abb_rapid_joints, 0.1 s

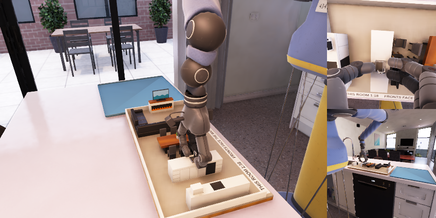R joints 103 0 -121 87 -58 14 -91, 755 166 70, 0 2 -100, -1 -100 -2, 26, tips 0 -26 159, 15 23 160, -15 23 160. Torso joints 840. Base. Camera 992 678 515, -25 -86 -45, -96 29 -3
MoveAbsJ [102.8,-0.2,-121.5,87.3,-57.9,14.1,-91.3], vmax, fine, tool0;
g_MoveTo 25.9;
Set_thumb [0.0,-25.6,159.1];
Set_index [15.2,22.8,160.0];
Set_middle [-15.2,22.8,160.2];
Set_torso [840.3];
Set_base [0.0,0.0,0.0];

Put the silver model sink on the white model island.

MoveAbsJ [103.2,-0.1,-121.3,87.5,-58.1,14.4,-91.3], vmax, fine, tool0;
Set_thumb [0.0,-25.0,158.4];
Set_index [15.2,23.3,159.9];
Set_middle [-15.2,23.3,160.2];
